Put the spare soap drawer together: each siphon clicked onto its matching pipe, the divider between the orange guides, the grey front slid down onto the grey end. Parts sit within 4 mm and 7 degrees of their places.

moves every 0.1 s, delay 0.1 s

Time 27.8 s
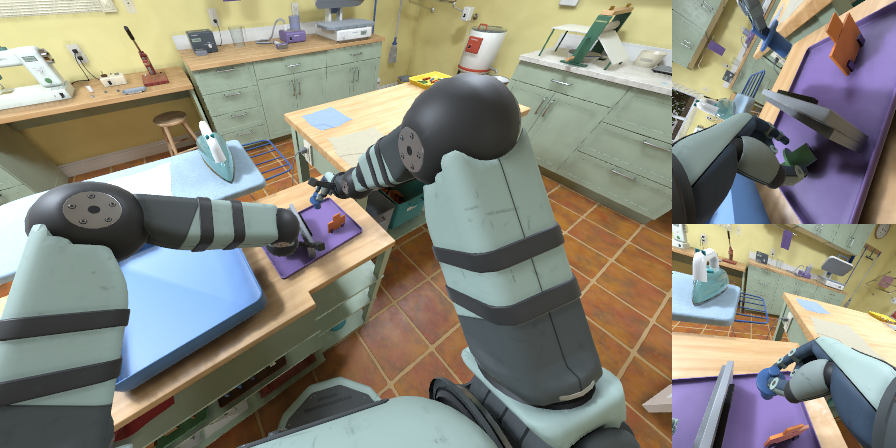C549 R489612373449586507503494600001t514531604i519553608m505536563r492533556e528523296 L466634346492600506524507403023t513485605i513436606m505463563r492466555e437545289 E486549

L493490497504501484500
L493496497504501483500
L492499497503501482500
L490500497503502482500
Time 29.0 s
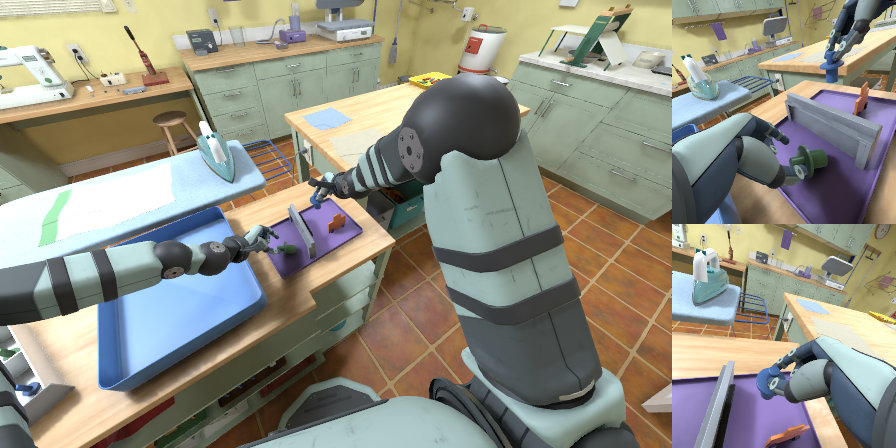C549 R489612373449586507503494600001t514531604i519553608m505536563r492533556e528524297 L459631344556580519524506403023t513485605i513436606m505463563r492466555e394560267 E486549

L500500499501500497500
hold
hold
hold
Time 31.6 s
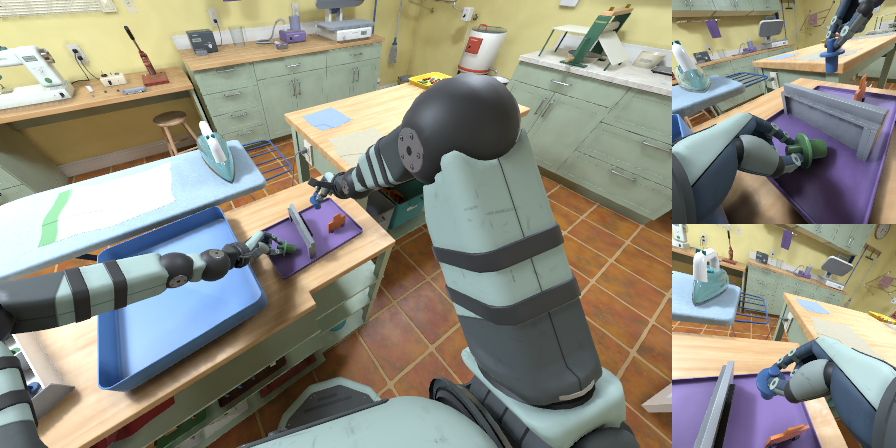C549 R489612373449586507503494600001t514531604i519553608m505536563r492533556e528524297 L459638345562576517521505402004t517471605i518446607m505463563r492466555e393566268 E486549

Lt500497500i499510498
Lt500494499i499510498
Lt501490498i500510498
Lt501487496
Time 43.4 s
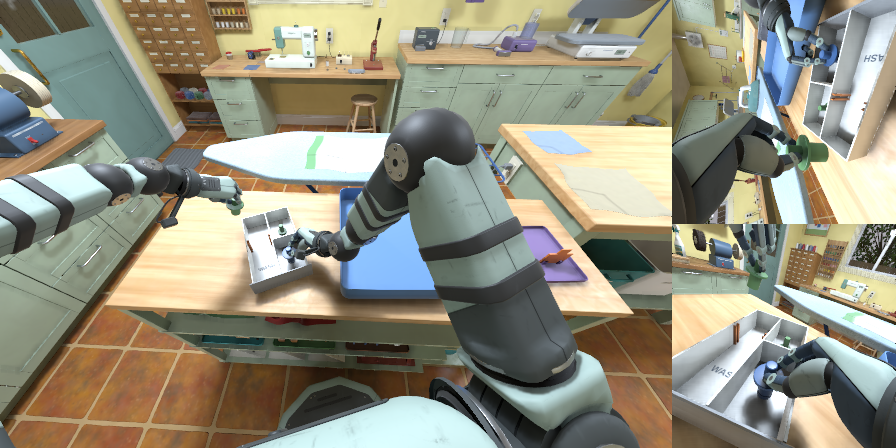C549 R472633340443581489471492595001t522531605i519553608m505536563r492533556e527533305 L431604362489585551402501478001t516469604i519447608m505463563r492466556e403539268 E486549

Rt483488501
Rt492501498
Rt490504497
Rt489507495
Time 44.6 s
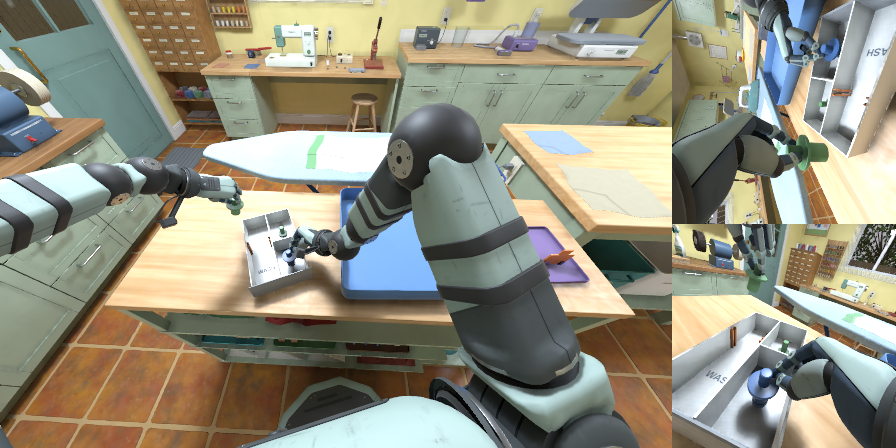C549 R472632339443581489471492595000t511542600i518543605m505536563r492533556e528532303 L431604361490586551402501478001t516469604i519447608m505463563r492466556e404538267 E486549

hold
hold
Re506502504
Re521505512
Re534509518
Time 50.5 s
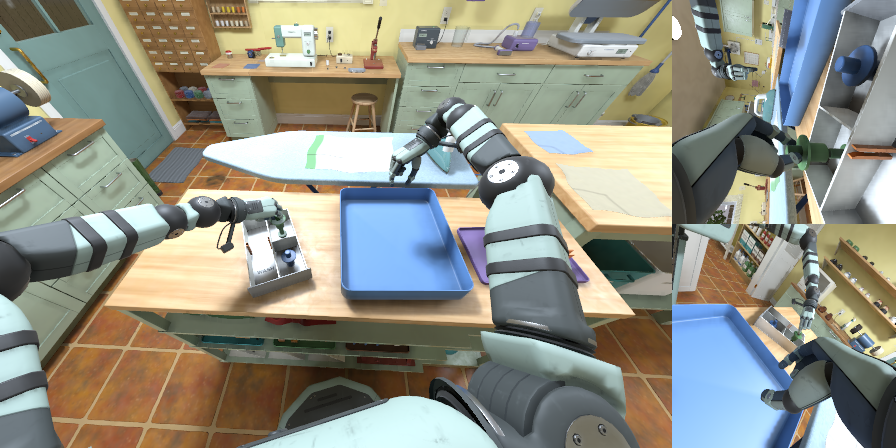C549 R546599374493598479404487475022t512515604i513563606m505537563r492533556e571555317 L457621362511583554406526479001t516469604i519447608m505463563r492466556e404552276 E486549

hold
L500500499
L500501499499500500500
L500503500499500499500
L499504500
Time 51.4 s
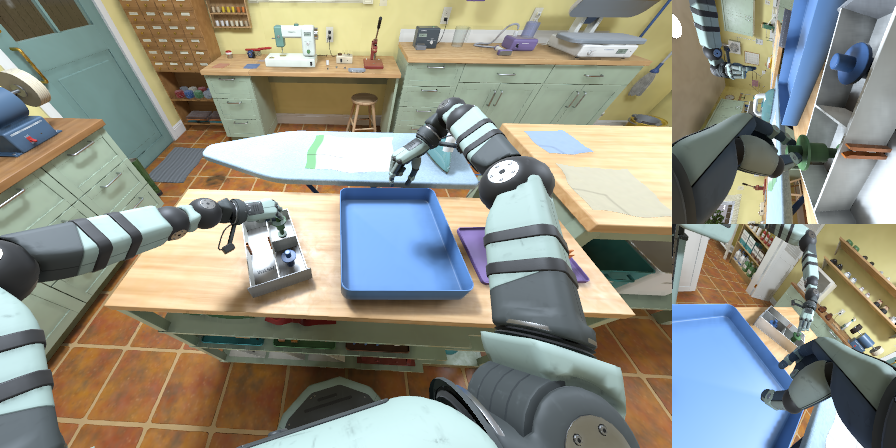C549 R546599374493598479404487475022t512515604i513563606m505537563r492533556e571555317 L457623362512584553406527479001t516469604i519447608m505463563r492466556e404554276 E486549

L500504498
L500504498
L500504499
L499504499
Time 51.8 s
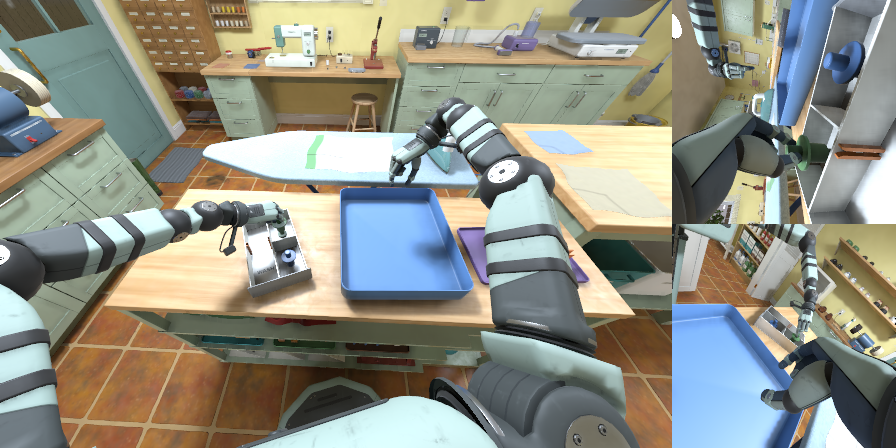C549 R546599374493598479404487475022t512515604i513563606m505537563r492533556e571555317 L457625362512584554406527479001t515469604i519447608m505463563r492466556e405555277 E486549

L499505498
L500505498
L500504499
L500502499
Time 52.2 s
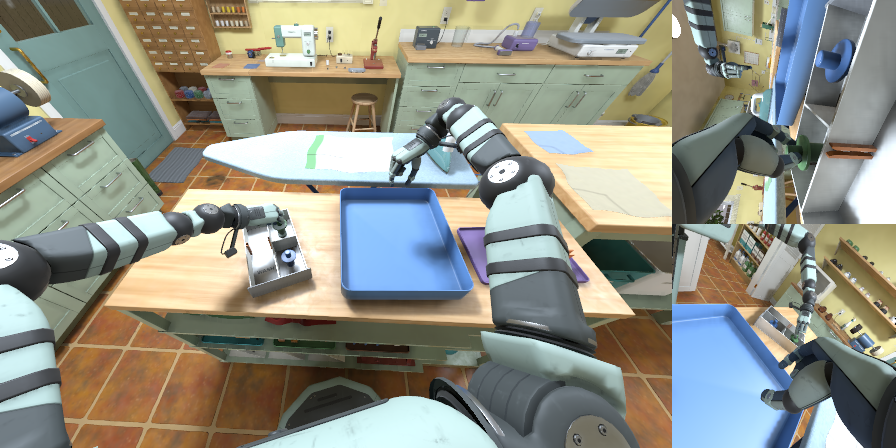C549 R546599374493598479404487475022t512515604i513563606m505537563r492533556e571555317 L457628362512584553406527479001t515469604i519447608m505463563r492466556e405556277 E486549

hold
hold
hold
L500501499
L500504499e499508501
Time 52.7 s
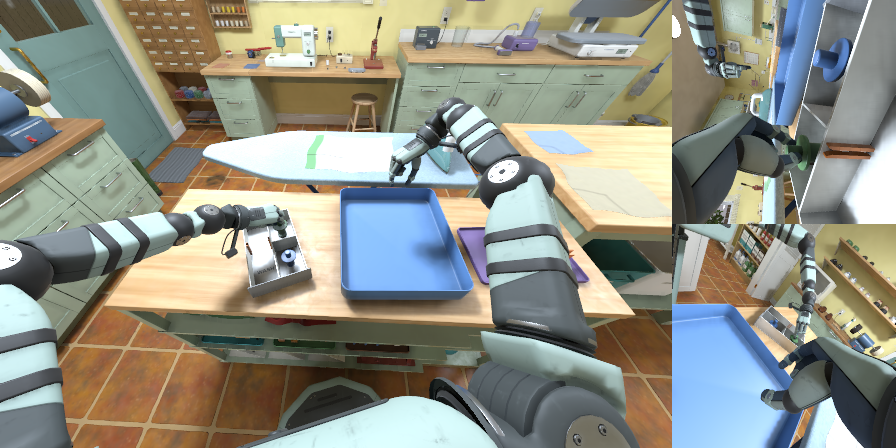C549 R546599374493598479404487475022t512515604i513563606m505537563r492533556e571555317 L457628362512584554406527479001t515469604i519447608m505463563r492466556e405557278 E486549

L500505499
L499505499
L499504499
L499505498
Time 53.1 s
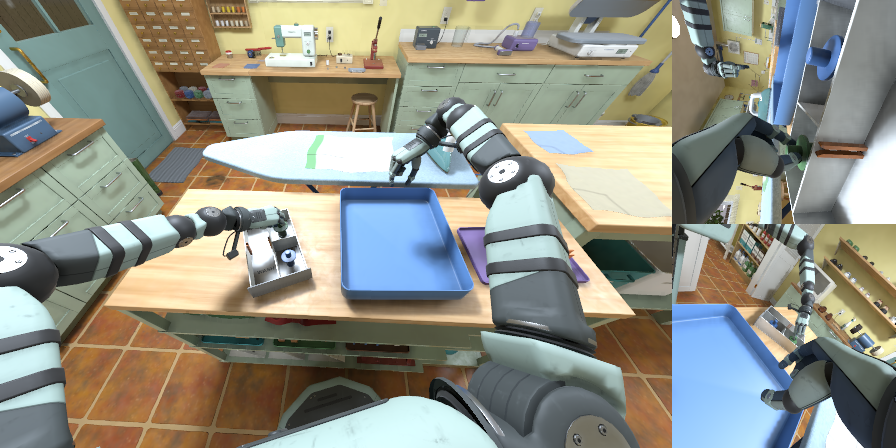C549 R546599374493598479404487475022t512515604i513563606m505537563r492533556e571555317 L457630362512584554406527479001t515469604i519447608m505463563r492466556e404559278 E486549

L498507498t502502501
L498509498t504503502
L498511498t506504502
L497513498t509504502
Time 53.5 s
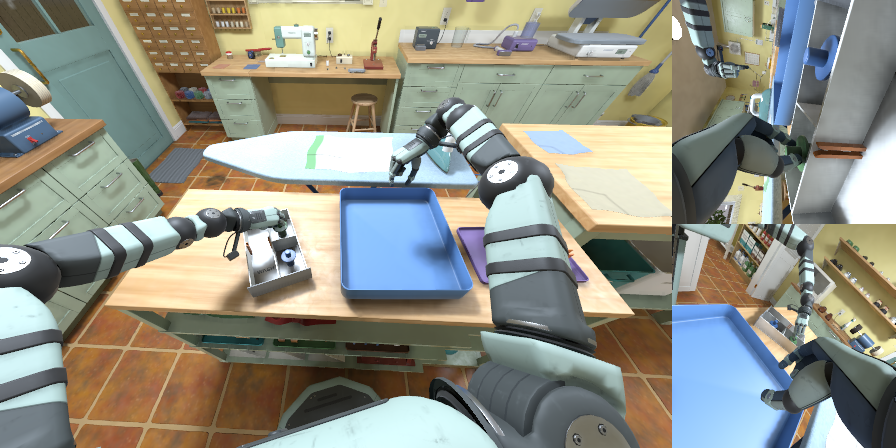C549 R546599374493598480404487475022t512515604i513563606m505537563r492533556e570555318 L457631363512583555406527480002t514470605i519448608m505463563r492466556e404560279 E486549

L496516499t511503501
L496518499t511502500
L496520499
L496522499
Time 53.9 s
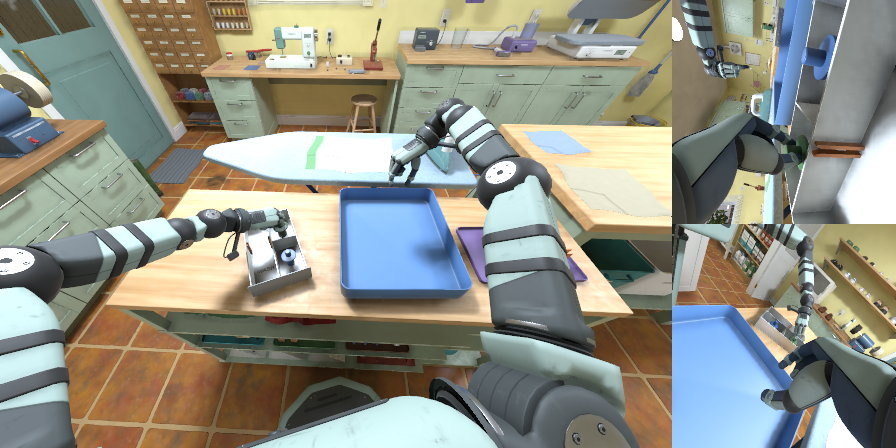C549 R546599375493598480404487475022t512515604i513563606m505537563r492533556e570556319 L456631364512582556406528480001t515469605i519447608m505463563r492466556e404561280 E486549

R499501501 L499501501499500500500
L500501500498500500500
Lt501500500
L499504497t500497499
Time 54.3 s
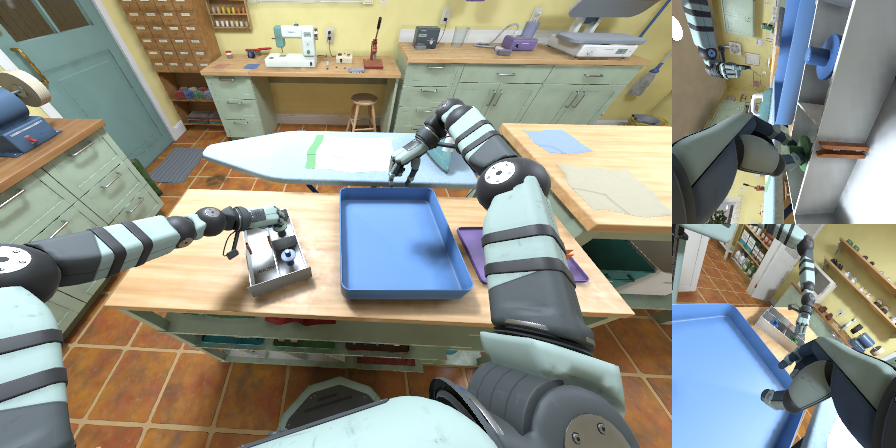C549 R546600374493598479404487475022t512515604i513563606m505537563r492533556e570556318 L457630363512583555406527480003t517472606i519449607m505463563r492466556e404559278 E486549

Lt500495498
Lt502494497
L499502498499500500500t504492497
L499500498499500501500t505491497
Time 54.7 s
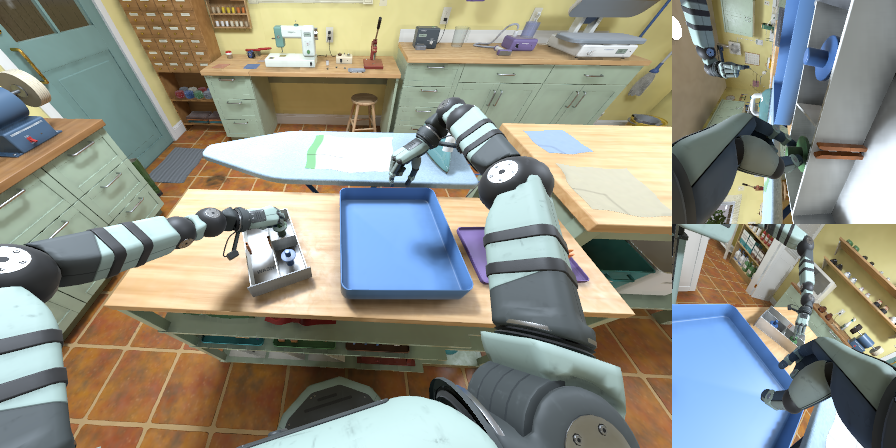C549 R546599374493598479404487475022t512515604i513563606m505537563r492533556e570555318 L457630363512583555406527479003t515471604i519448607m505463563r492466556e404560278 E486549

L500498497
L500497497
L500496498
hold
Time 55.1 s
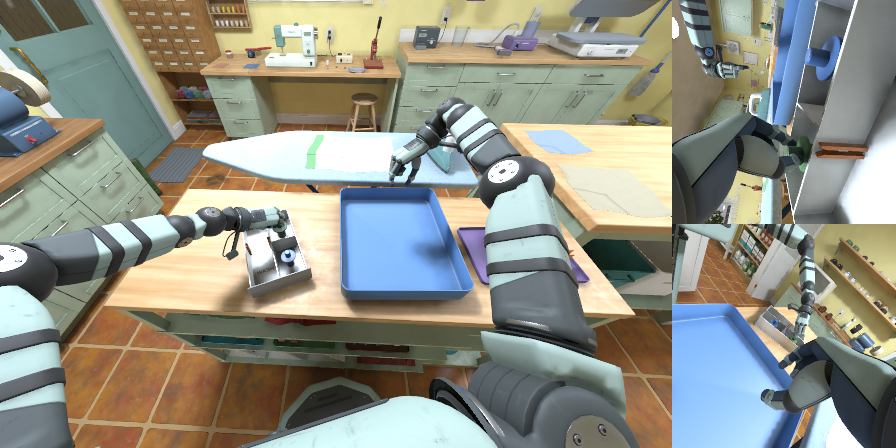C549 R546599374493598479404487475022t512515604i513563606m505537563r492533556e571555317 L457630362511584554406526479003t517471604i519449607m505463563r492466556e404558278 E486549

hold
L500497499
hold
hold
hold
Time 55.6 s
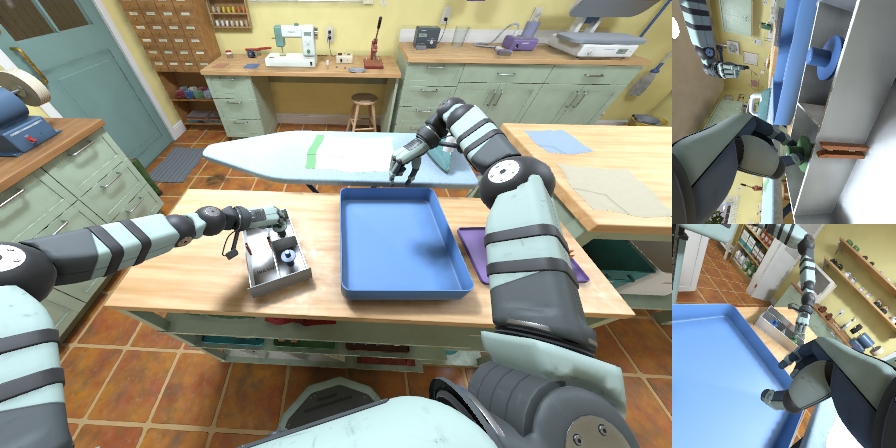C549 R546599374493598479404487475022t512515604i513563606m505537563r492533556e571555317 L457630362511584554406526479003t517471604i519449607m505463563r492466556e405558278 E486549

Lt500499500i499505499
L500499499t499500500i500501500
Lt500501500i500499500
L500499498
Li500498500
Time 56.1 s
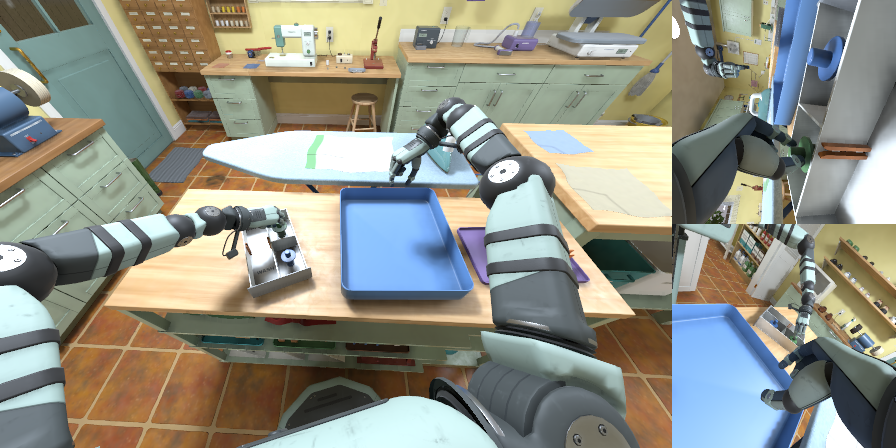C549 R546599374493598479404487475022t512515604i513563606m505537563r492533556e571555317 L457630362511583554406526479005t517474605i519448608m505463563r492466556e405558278 E486549

Lt500500499
Lt499504499i499495499
Lt497507499i496495498
Lt497505500i495497498
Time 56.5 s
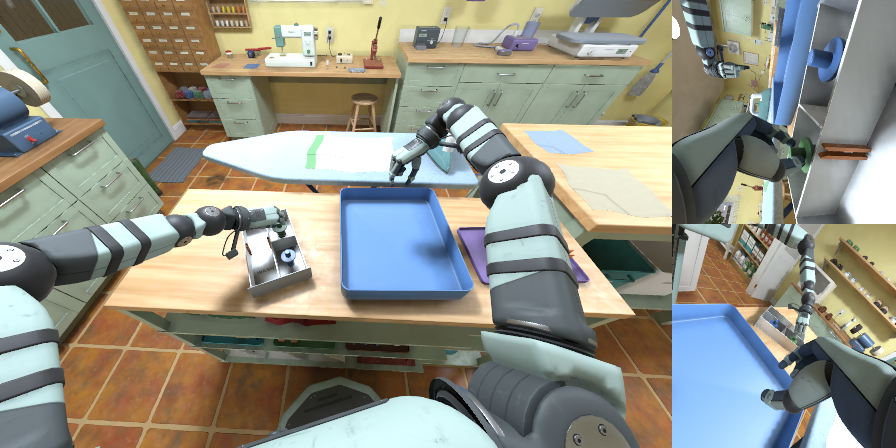C549 R546599374493598479404487475022t512515604i513563606m505537563r492533556e571555317 L457629362511583554406526479009t516476604i519445607m505463563r492466556e404558278 E486549

Lt497502500i496499499
Lt498499501i497501500
L500497499t499498501i498501500
L500493499t499498500
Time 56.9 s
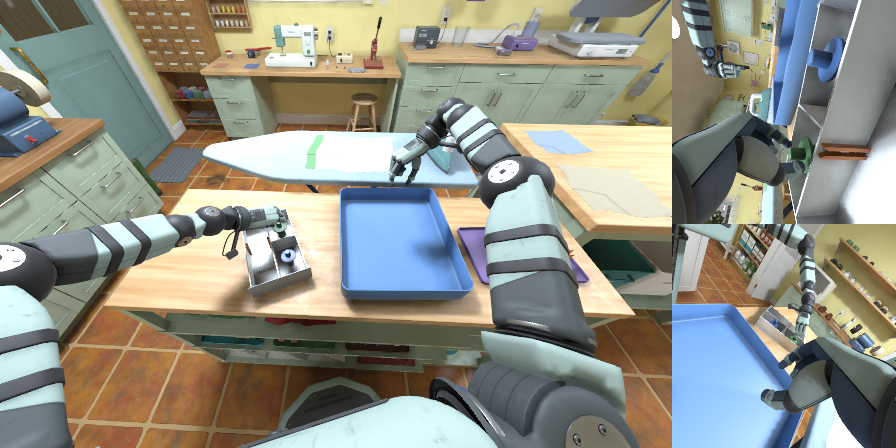C549 R546599374493598479404487475022t512515604i513563606m505537563r492533556e571555317 L457629362511584554406526479013t513479605i514443606m505463563r492466556e404558278 E486549

L500487499
L500484498499499499500
L501483498498498498500i500501500
L503484498497496496500
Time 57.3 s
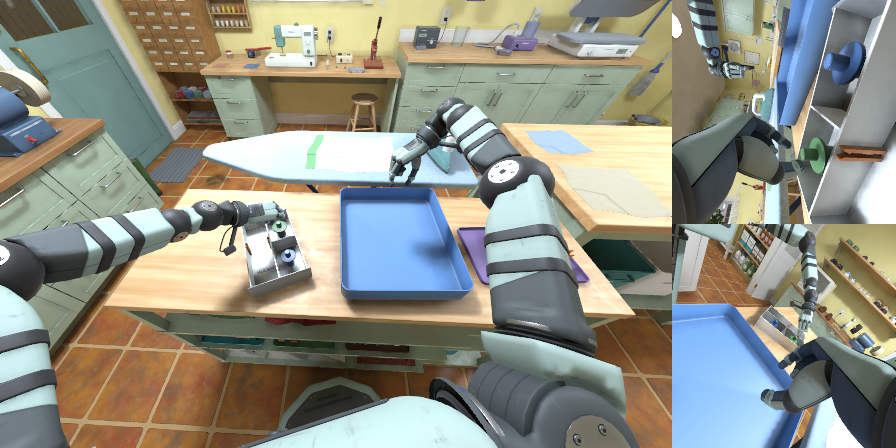C549 R546599374493598479404487475022t512515604i513563606m505537563r492533556e571555317 L457625362512584553406527479011t512477604i513443606m505463563r492466556e404555277 E486549

L505484499496494494500
L508483498494491492500
L510480498493490490500
L512479498492488489500
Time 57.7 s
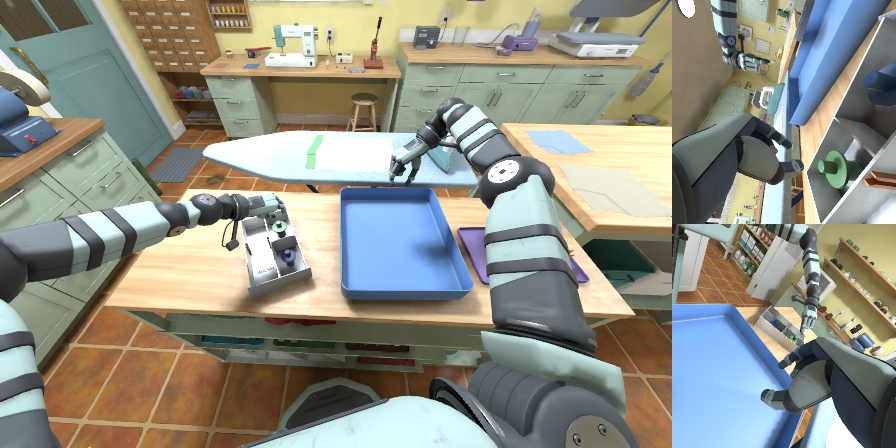C549 R546599374493598479404487475022t512515604i513563606m505537563r492533556e571555317 L460617362515586548412534466011t512477604i513444606m505463563r492466556e404552275 E486549

L514481497491488489500
L514485497491488489500
L514489498492488488500
L514493498491487488500
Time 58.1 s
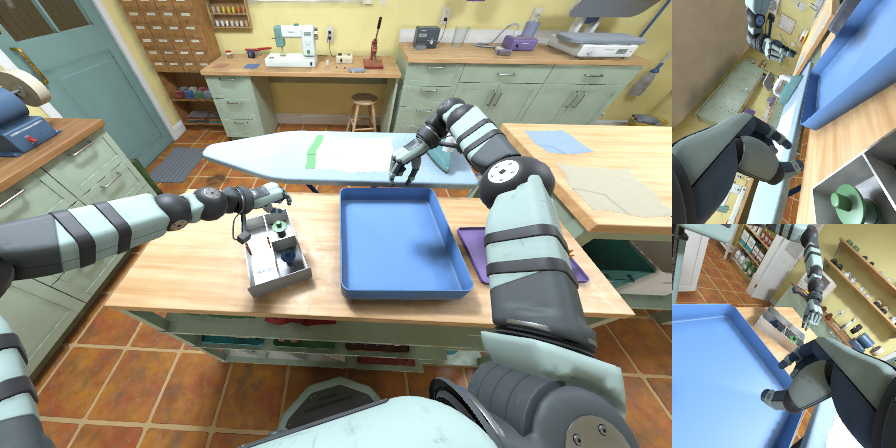C549 R546599374493598479404487475022t512515604i513563606m505537563r492533556e571555317 L465611361520589541424541449011t512477604i513444606m505463563r492466556e404549274 E486549

L514496497491487488500
L516496497492488488500e502507505
L517497497492488489500
L516498497491488489500
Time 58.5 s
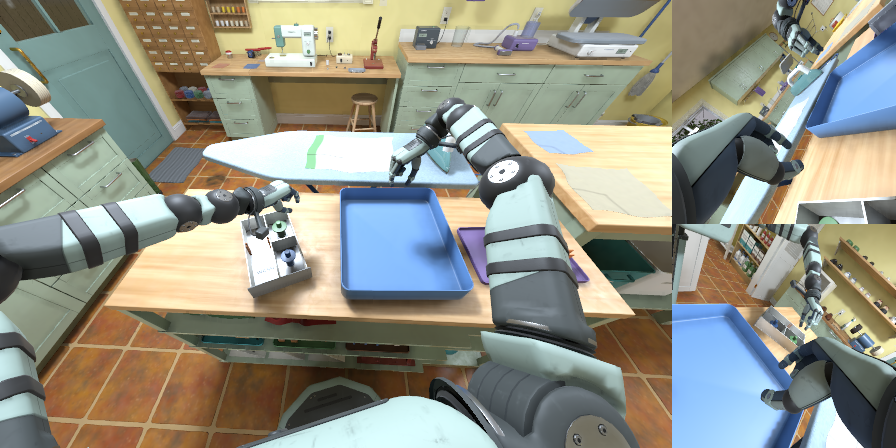C549 R546599374493598479404487475022t512515604i513563606m505537563r492533556e571555317 L472609361529589534443545431011t512477604i513444606m505463563r492466556e404550275 E486549

L516498497491488488500
L516498497492487488500
L516498497492487489500
L516498497491488489500
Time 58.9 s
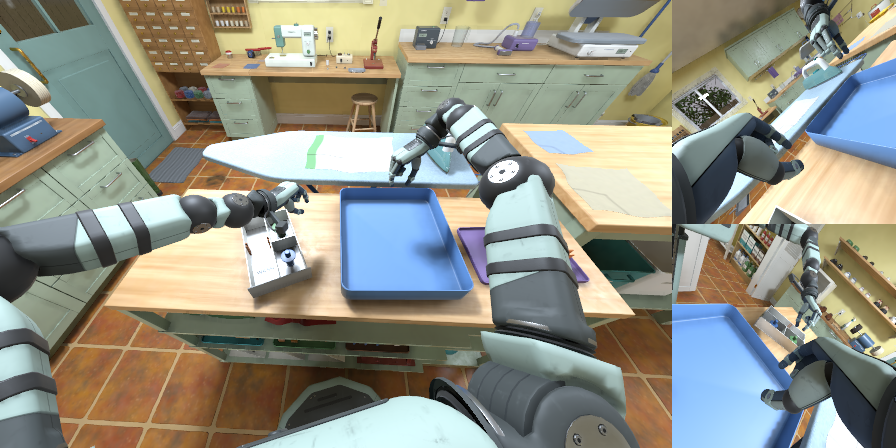C549 R546599374493598479404487475022t512515604i513563606m505537563r492533556e571555317 L480608360540587529468542415011t512477604i513444606m505463563r492466556e406551277 E486549

L517499496491488488500
L516498496492488488500
L516498497492487488500
L516498497491487489500
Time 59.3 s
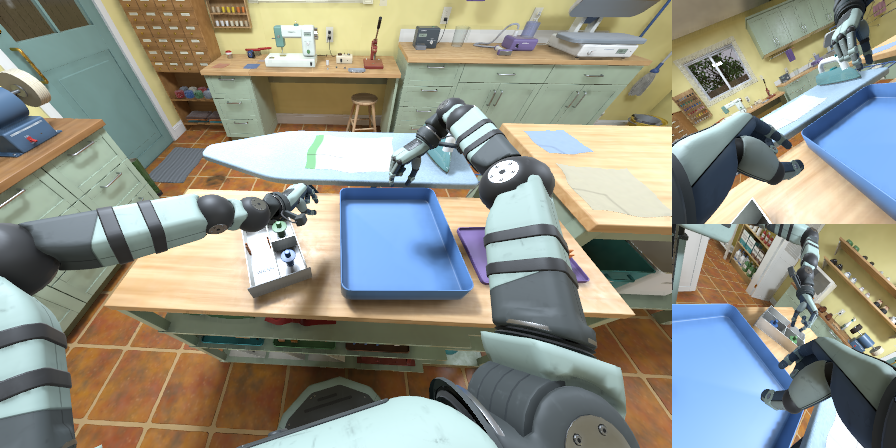C549 R546599374493598479404487475022t512515604i513563606m505537563r492533556e571555317 L487608359548584526488535407011t512477604i513444606m505463563r492466556e410552280 E486549

L516499496491488489500
L516499496491488488500
L516498496491488488500
L516498496492487488500
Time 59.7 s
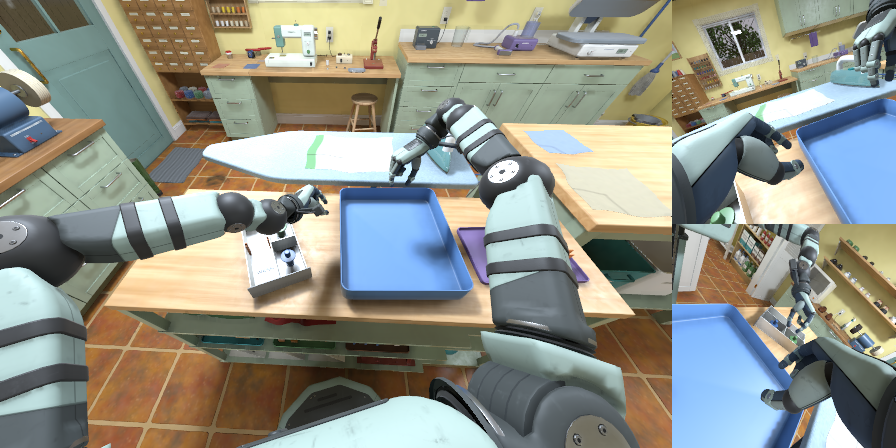C549 R546599374493598479404487475022t512515604i513563606m505537563r492533556e571555317 L495607358559577525514521403011t512477604i513444606m505463563r492466556e415552283 E486549

L516498496492487489500
L515499496492489490500
L513499497493490491500
L510498498494492492500
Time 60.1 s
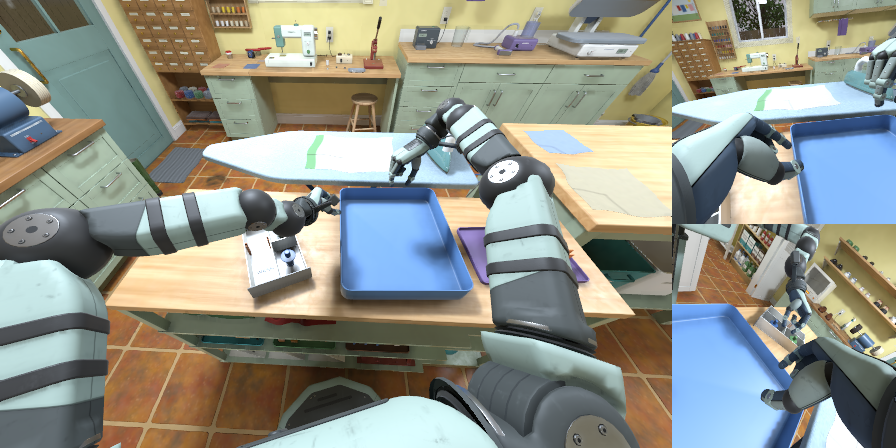C549 R546599374493598479404487475022t512515604i513563606m505537563r492533556e570555317 L502606357566570527533505406011t512477604i513444606m505463563r492466556e421553287 E486549

L507498498496494494500e508506505
L504499497497496496500
hold
hold
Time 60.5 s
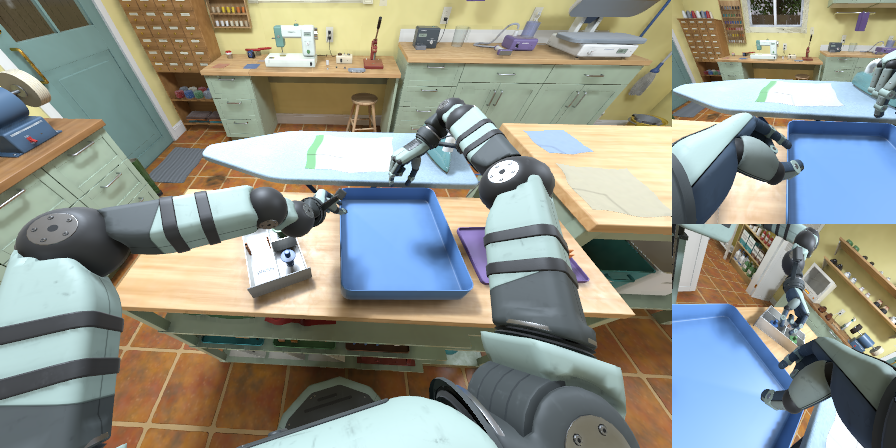C549 R546600374493598479404487475022t512515604i513563606m505537563r492533556e570555317 L505606357569567528541497409011t512477604i513444606m505463563r492466556e424555288 E486549

hold
B500498499
B499492494
B498482488
L503499499 B497473482
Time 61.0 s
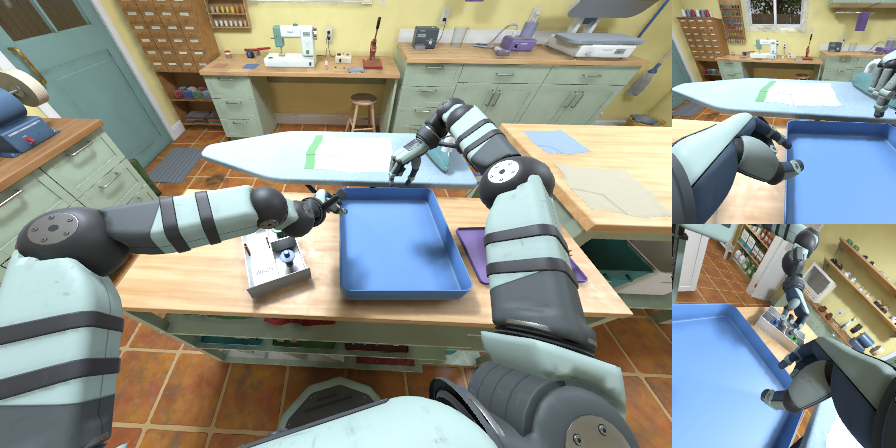C549 R546599374493598479404488475022t512515604i513563606m505537563r492533556e572555317 L505606357569566528541497409011t512477604i513444606m505463563r492466556e426555289 E486549

B495464477
B494457471
B493450467
B493445463
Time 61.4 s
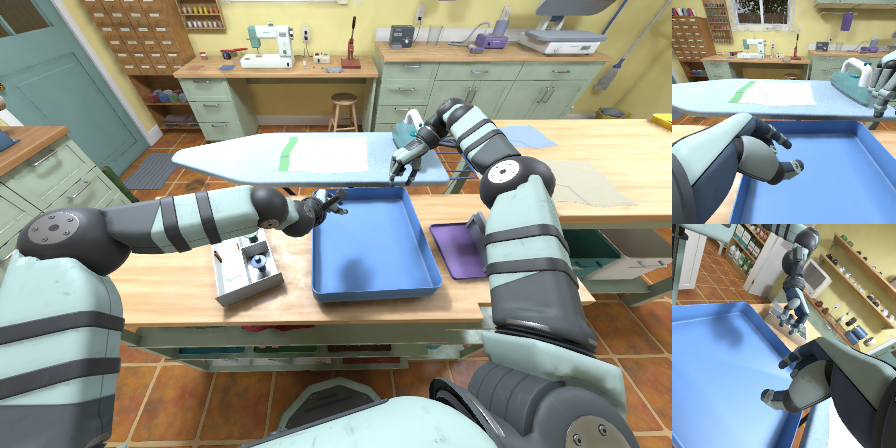C549 R546599374493598479404488475022t512515604i513563606m505537563r492533556e572555317 L506606357569567528541497409011t512477604i513444606m505463563r492466556e426554288 E486549

B492441461
B491439459
B491438458
B491438458
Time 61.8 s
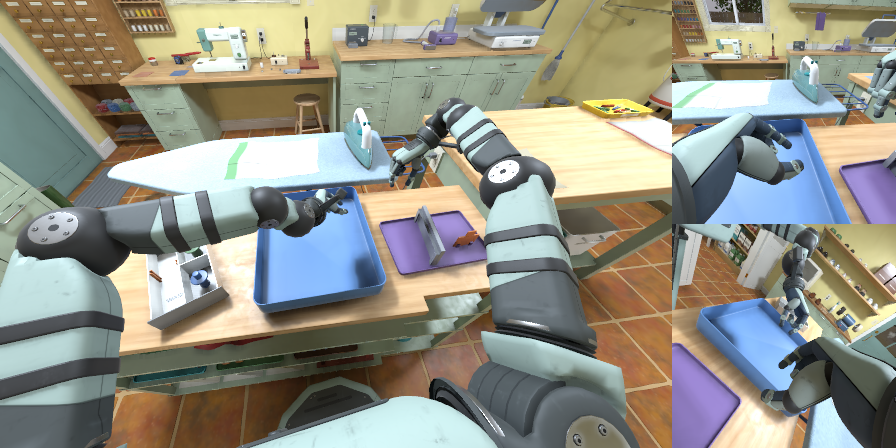C549 R546600374493598479404487475022t512515604i513563606m505537563r492533556e571555317 L505606357569567528541497409011t512477604i513444606m505463563r492466556e425554288 E486549

B491440460
B492444462
B493448465
B494454469
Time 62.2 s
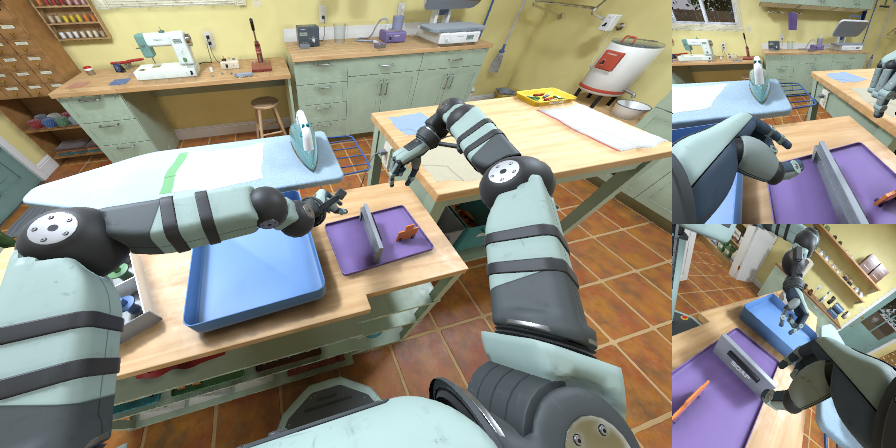C549 R546600374492598479404487475022t512515604i513563606m505537563r492533556e574555316 L505606356569567528541497409011t512477604i513444606m505463563r492466556e428554290 E486549

B494460474
B496469479
B497477484
B498487491
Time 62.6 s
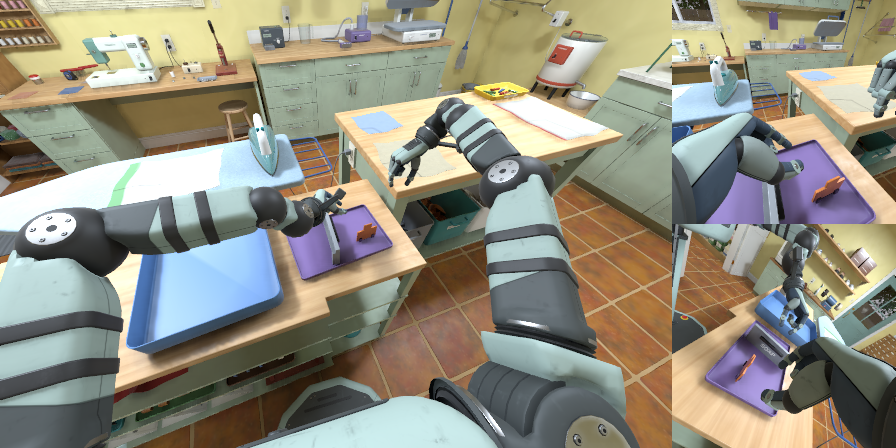C549 R545600374492598479404487475022t512515604i513563606m505537563r492533556e572555317 L504606356569567528541497409011t512477604i513444606m505463563r492466556e425554289 E486549

hold
hold
hold
hold
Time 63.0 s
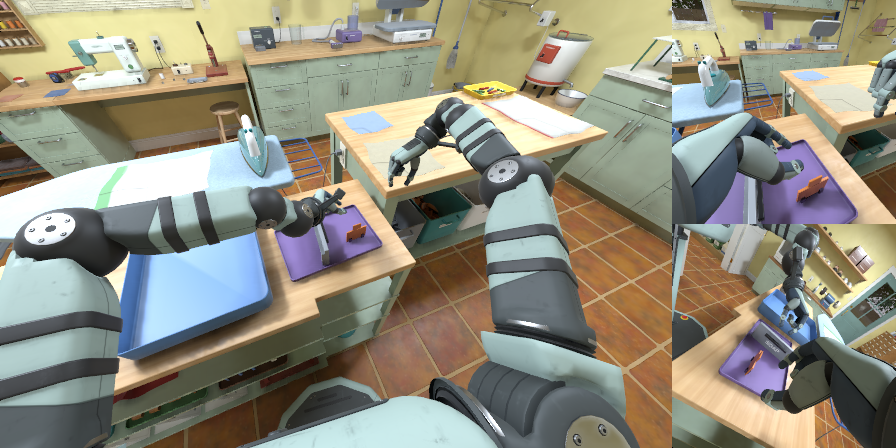C549 R545599374493598479404487475022t512515604i513563606m505537563r492533556e570555317 L504606357569567528541497409011t512477604i513444606m505463563r492466556e424555288 E486549

hold
hold
hold
hold
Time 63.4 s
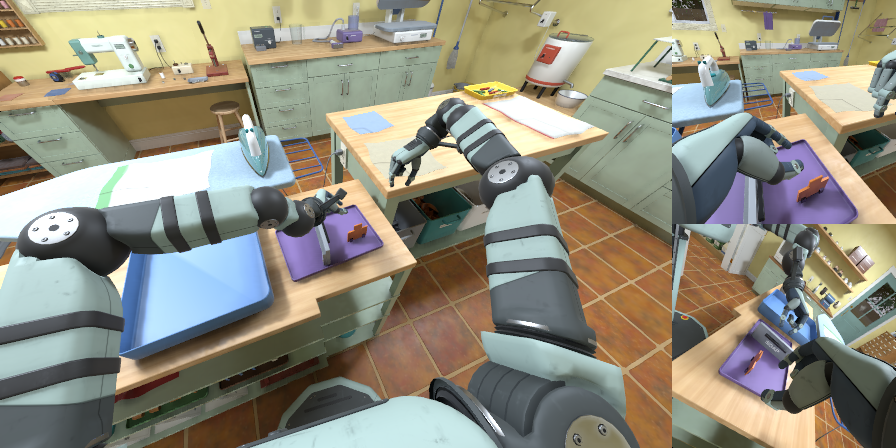C549 R546600374493598479404487475022t512515604i513563606m505537563r492533556e570555317 L505606357569567528541497409011t512477604i513444606m505463563r492466556e424555288 E486549

hold
hold
hold
Lt500505501i500493501m500500505
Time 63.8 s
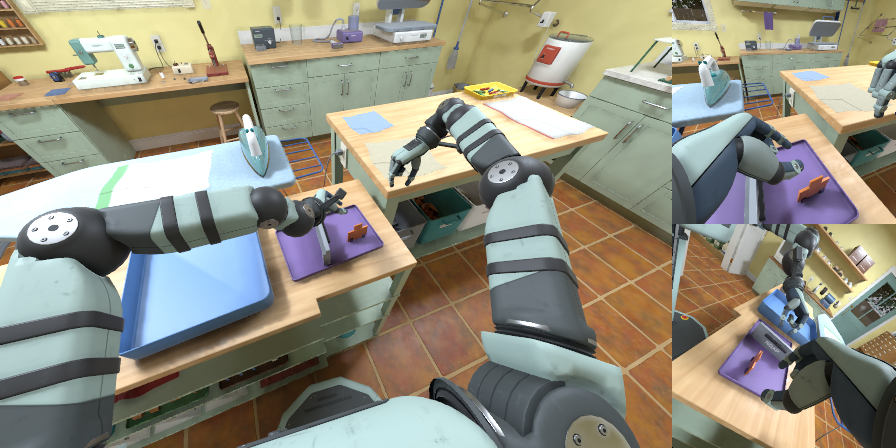C549 R546599374493598479404487475022t512515604i513563606m505537563r492533556e571555317 L505606357569567528541497409011t512477604i513444606m505463563r492466556e425555288 E486549

Lt500516502i500482501m499497520
Lt500527501i505473500m499476538
Lt500528498i504476498m500456536
Li503485497m501455521
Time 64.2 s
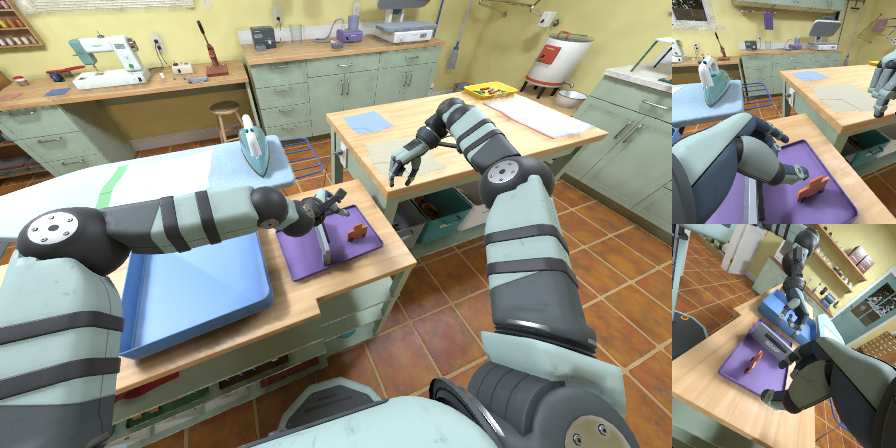C549 R546599374493598479404487475022t512515604i513563606m505537563r492533556e570555317 L505606357569567528541497409026t512486606i513432607m504463576r492466556e425554288 E486549

Li504493498m501468506
Lm501484500
hold
Lt500497501i501500500m500499499
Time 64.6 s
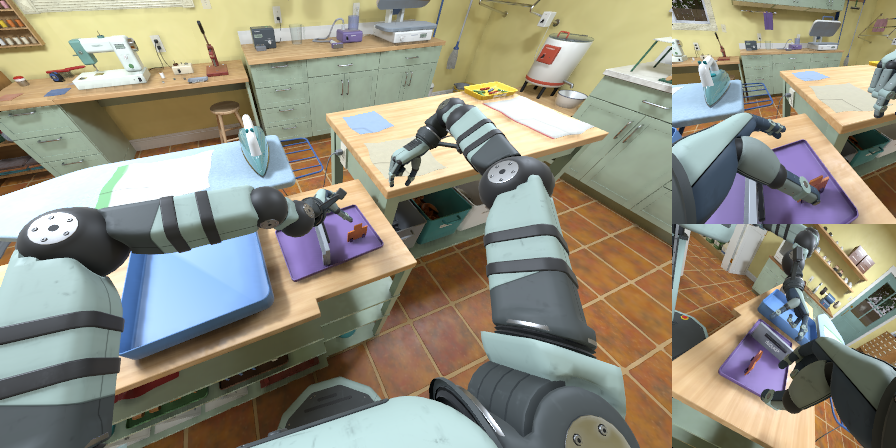C549 R546599374493598479404487475022t512515604i513563606m505537563r492533556e570555317 L505606357569567528541497409081t512510603i519413605m505413606r492466556e425554288 E486549

L502502498t500493501i500504501m500504500
L506507498t500490501i500507500m500508500
L510512498501501500500t500489500i500509500m500510500
L512514498t500489500i500507499m500511500
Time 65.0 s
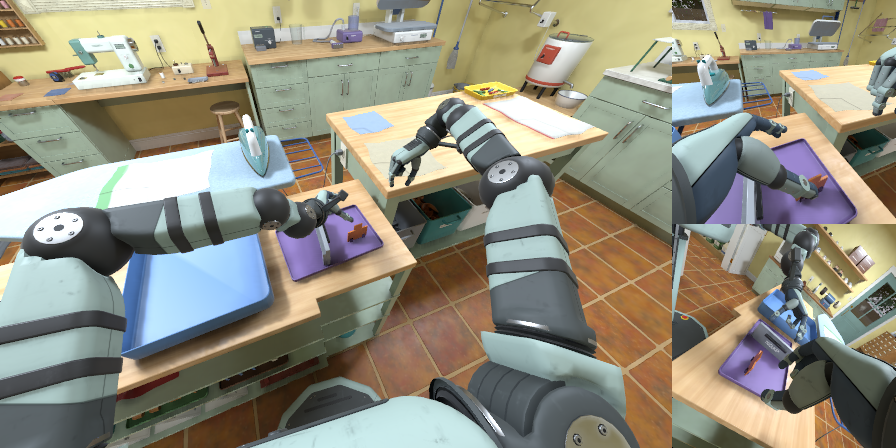C549 R546599374493598479404487475022t512515604i513563606m505537563r492533556e571555317 L506608357569567528541497409074t512503605i520417606m505415605r492466556e426555289 E486549

L511517498t500490500i500507499m500511500
L510520499t500489500i500508500m500511500
L507520500t500489500i500510500m500511500
L505518500500500500500t500489500i500511500m500511500
